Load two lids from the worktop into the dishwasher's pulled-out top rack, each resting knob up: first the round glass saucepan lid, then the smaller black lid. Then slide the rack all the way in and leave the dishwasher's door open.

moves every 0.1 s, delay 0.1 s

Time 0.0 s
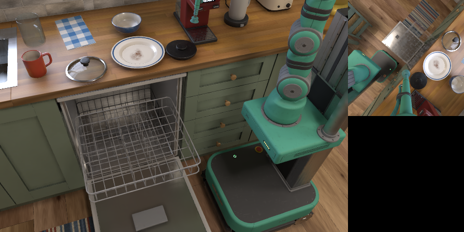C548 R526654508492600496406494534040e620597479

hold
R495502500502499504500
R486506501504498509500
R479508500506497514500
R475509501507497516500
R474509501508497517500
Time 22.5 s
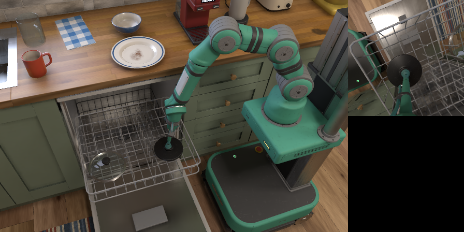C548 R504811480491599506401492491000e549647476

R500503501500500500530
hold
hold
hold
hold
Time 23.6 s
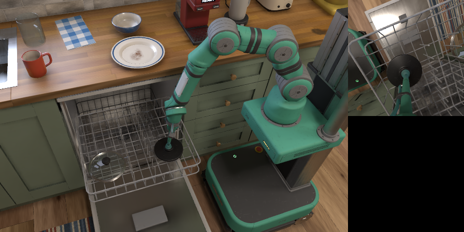C548 R504811480491599507401492489040e550647475

R501463492508490504500
R498463482509489504500
R496468470510488504500
R493478459511487505500
R492490452511486505500
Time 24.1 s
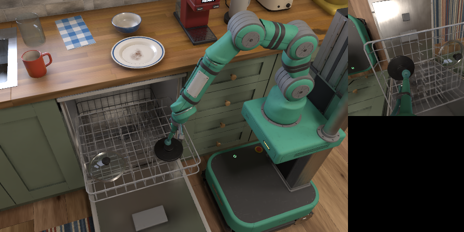C548 R503793471479596519406486468040e566636465

R490498449510486505500
R490500449510487506500
R491500450510487506500
R491501450510486505500
R488504451510486505500
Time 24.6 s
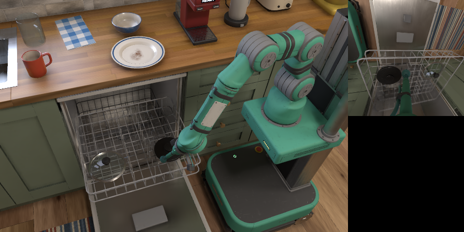C548 R498791443463587532419486443040e572643446

R484508454510486506500
R480516465509487506500
R476526479509487505500
R477527492507489504500
R482522500505492504500
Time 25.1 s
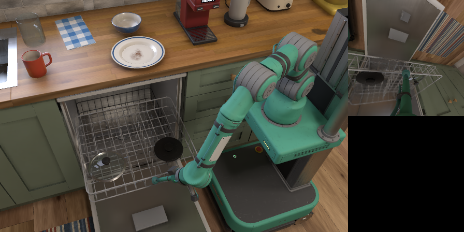C548 R489799422446576537438493422040e570660429

R489513502503495503500
hold
Re492492495
R501499502499499500500
hold
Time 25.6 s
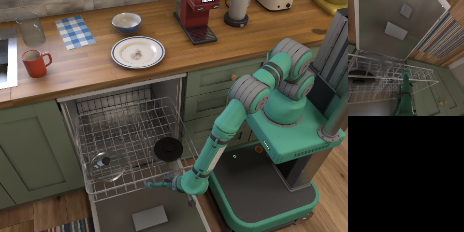C548 R484805421441572536444496417040e567668427

hold
R499499505
R496499511
R495499514
R496499514501501500500
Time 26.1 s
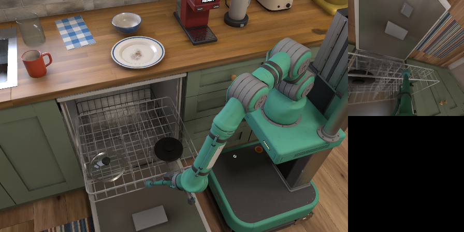C548 R483805424440572535445495417040e566667428

R496499516
R494499520
R491499529501500500500
R488499537
R486499545501501499500
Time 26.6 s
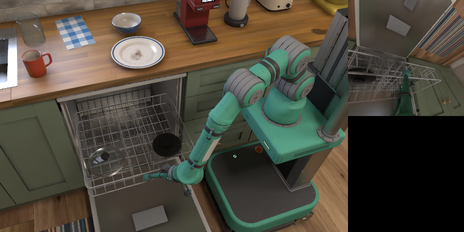C548 R479805434441572537444496417040e564667434

R484499549501501499500
R483499551502501500500
R483499551
R484499551502501500500
R484499551
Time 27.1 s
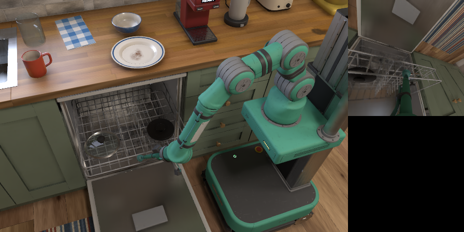C548 R470805460442571539443499418040e558667449

R484499550502501500500
R484499550
R484499551502501499500
R483499551
R483499550502501500500
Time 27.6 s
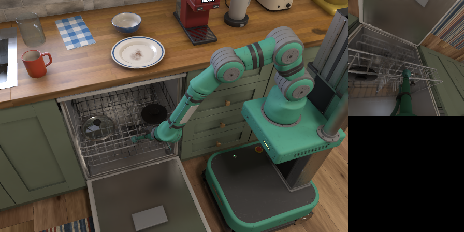C548 R460805489443571542442502418040e553669465

R484498549
R486499545501500500500
R488499539502501500500
R491499529
R493498520
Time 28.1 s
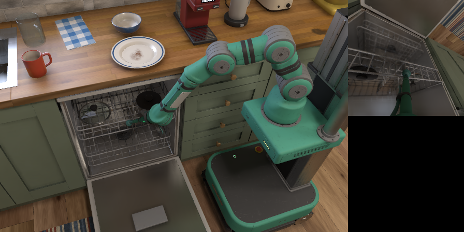C548 R452806514444570544441504419040e550673479

R496499514
R496498511
R497498512
R497498512
R497499510
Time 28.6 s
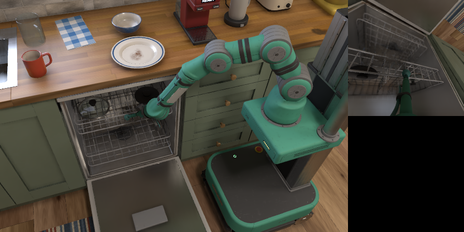C548 R448805523444569545441505419040e549675483

R497499509
R498499508
hold
hold
R502497494
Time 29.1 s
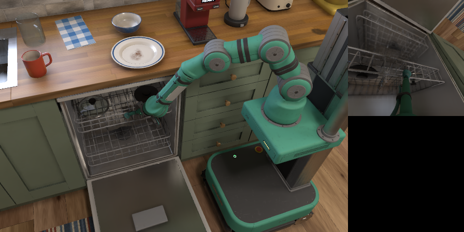C548 R447806526444570545441505419040e548676485

R505496485
R510496473
R514495465
R515491460
R516489458
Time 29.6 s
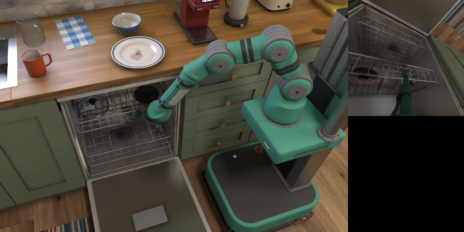C548 R451804516444569545441505419040e550673479

R519487458
R519485459
R517486462
R515487466
R512489473
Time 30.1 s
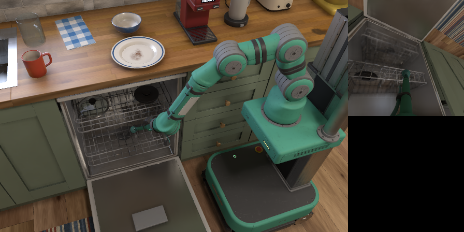C548 R461797493444569545441505419040e557664466

R509492481
R505496490
hold
hold
hold
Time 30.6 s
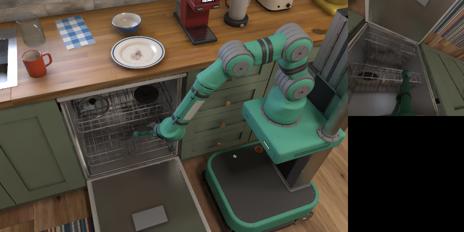C548 R465794484444569545441505419040e559660461

hold
hold
R501499501
hold
hold
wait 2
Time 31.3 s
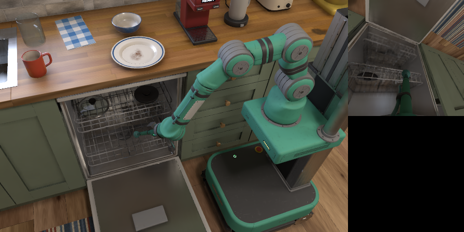C548 R465794484444569545441505419040e559660462

hold
hold
hold
hold
hold
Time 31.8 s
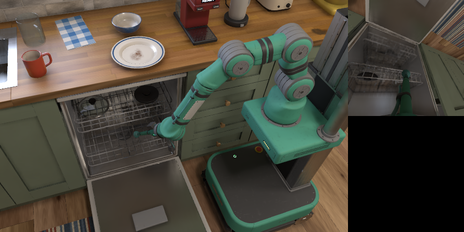C548 R465794484444569545441505419040e559660462

done
